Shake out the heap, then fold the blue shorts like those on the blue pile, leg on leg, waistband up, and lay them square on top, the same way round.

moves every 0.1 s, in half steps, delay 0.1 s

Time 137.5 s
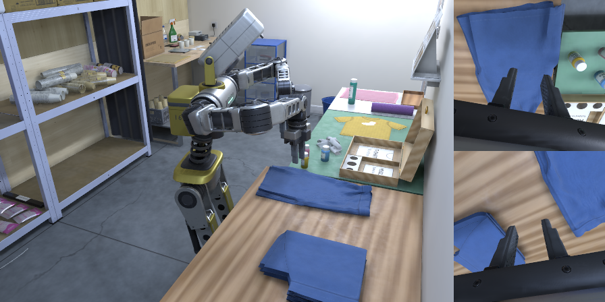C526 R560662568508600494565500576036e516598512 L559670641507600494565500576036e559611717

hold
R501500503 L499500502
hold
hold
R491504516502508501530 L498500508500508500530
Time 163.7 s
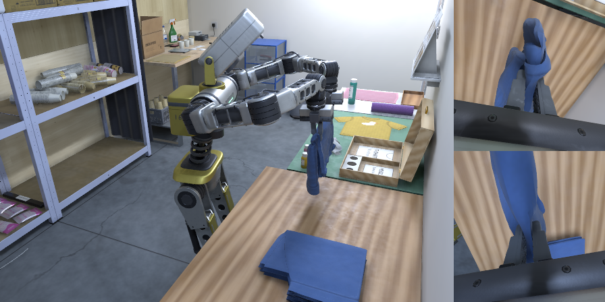C526 R579646578512599502592490462010e524594522 L597646618505599490593492464012e569600690

hold
hold
hold
hold
hold
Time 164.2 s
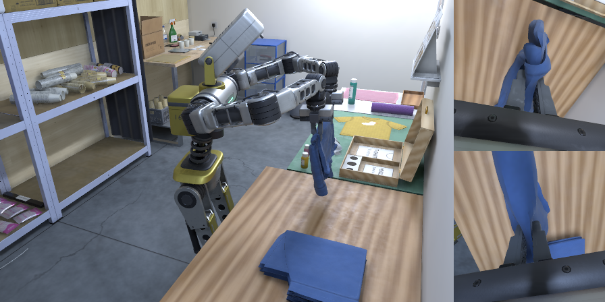C526 R579646578512599502592490462010e524594522 L597646618505599490593492464012e569600690

hold
hold
hold
hold
hold
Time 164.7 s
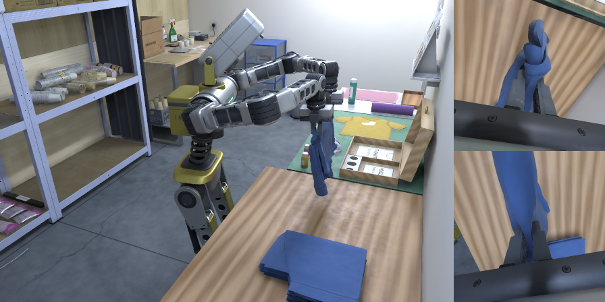C526 R579646578512599502592490462010e524594522 L597646618505599490593492464012e569600690

hold
hold
hold
hold
hold
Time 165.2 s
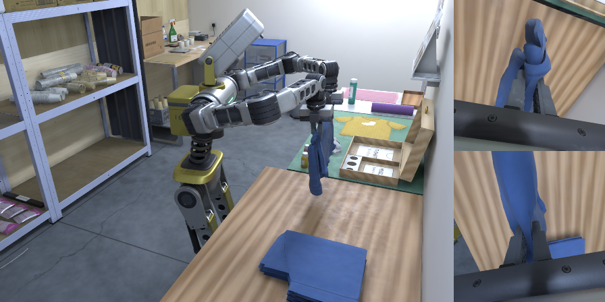C526 R579646578512599502592490462010e524594522 L597646618505599490593492464012e569600690

hold
hold
hold
hold
hold
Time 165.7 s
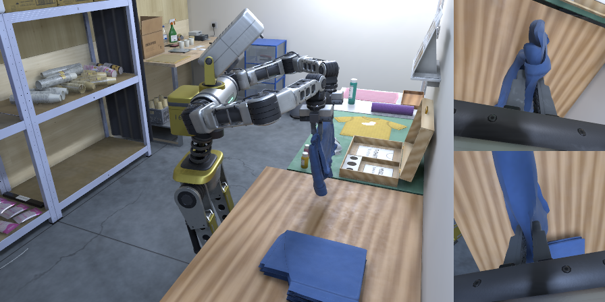C526 R579646578512599502592490462010e524594522 L597646618505599490593492464012e569600690

hold
hold
hold
hold
hold
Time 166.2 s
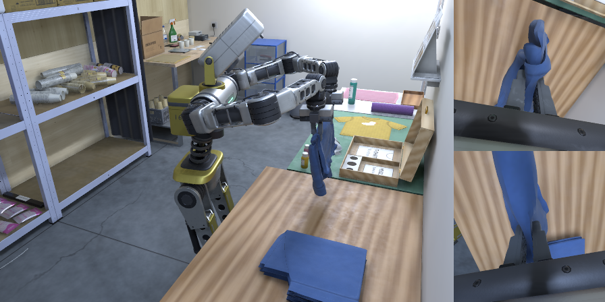C526 R579646578512599502592490462010e524594522 L597646618505599490593492464012e569600690

hold
hold
hold
hold
hold
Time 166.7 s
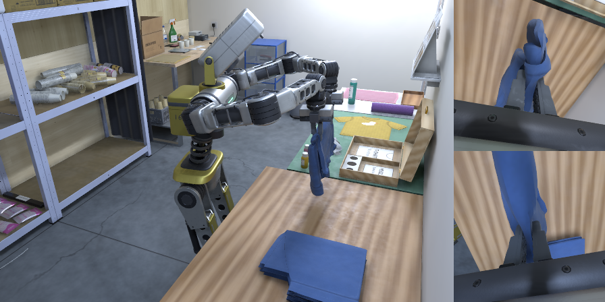C526 R579646578512599502592490462010e524594522 L597646618505599490593492464012e569600690

B499500498
B496500492
B492500483
B488500474
L497498497 B485501465
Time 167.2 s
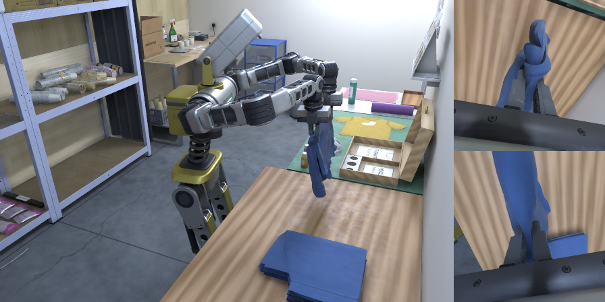C526 R573646573512599502590490458010e516594521 L594646613504599489591492460012e569600687

B481501457
R498498499 B477501450
R496498499 B474501443
R496498499 L498498499 B472502437
B470502432
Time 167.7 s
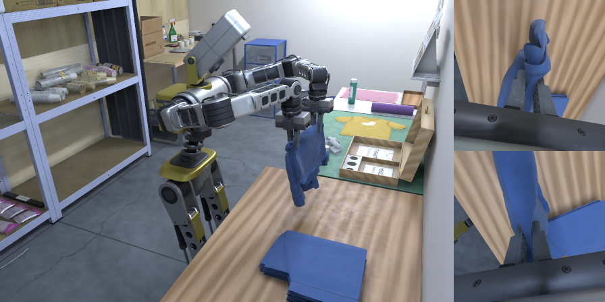C526 R545646557512599499578490438010e482594518 L575646590502599489580492440012e567600670

B468502428
R498498499 B466502424
L498498499498502499500 B465502422
B464503421
R500500500500502500500 B464503420
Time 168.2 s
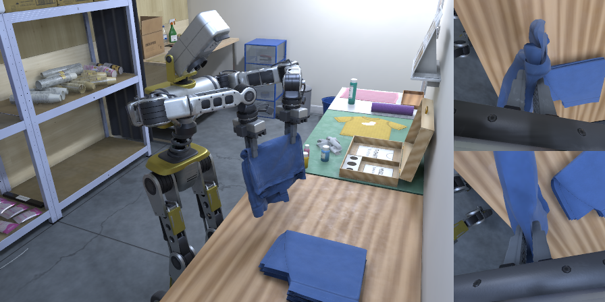C526 R504646545512599496556490418010e433595527 L542646569498599488558491419012e559600648

B465503420
L500498500500500500500 B466503423
L502500501 B467502426
R501498503 B468502429
B470502433
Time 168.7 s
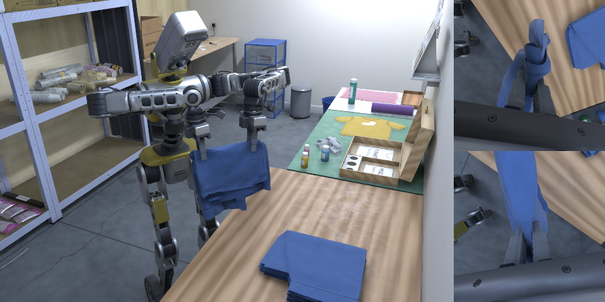C526 R463646547510599492530490405010e389595550 L506646558495599489532492406012e545601629

B473502439
B476501446
B479501453
B482500460
R502500501 L502498501 B486500468
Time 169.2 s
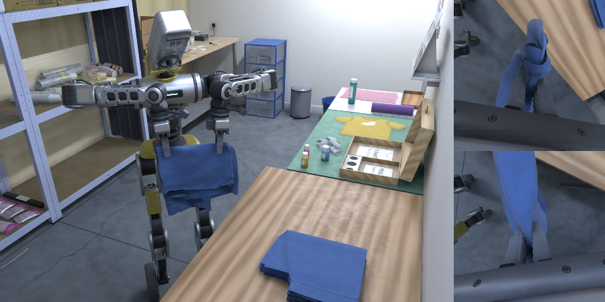C526 R439646553508599491513490401010e364595573 L484646557493599490515491402011e532601618

B490500477
R503500499 B494500486
L504500501 B498500494
R502500501500500500500 B505500494
B515500486
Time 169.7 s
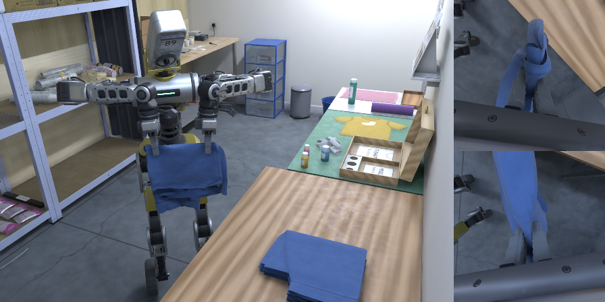C526 R433645555508599490507489401010e359595578 L477646556493599490510491401011e529601615

B527500475
R497500495 L497502495 B538499464
R497500495 B546498456
B553497449
B559497444
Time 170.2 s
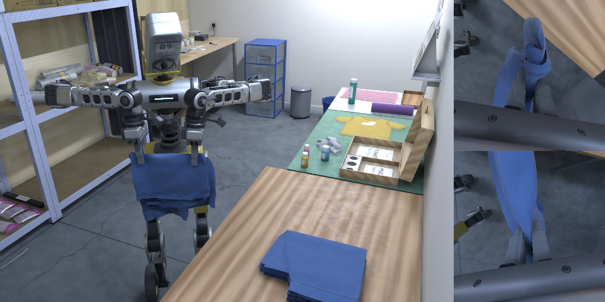C526 R417645531506599489491489401010e349595567 L461646525491599492494491401011e523601579

L499500497 B563497440
B564496438
R497500501 B564496438
B562496440
B558497444
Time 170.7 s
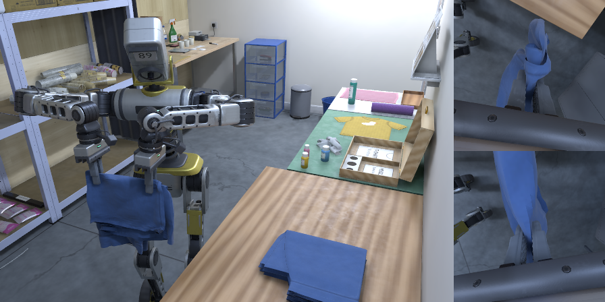C526 R387646501504599488468490406010e330595553 L429646485490599495470492405011e502601524

B552498450
B545498457
B536498466
R501498503 L501498503 B526499475
B515500485
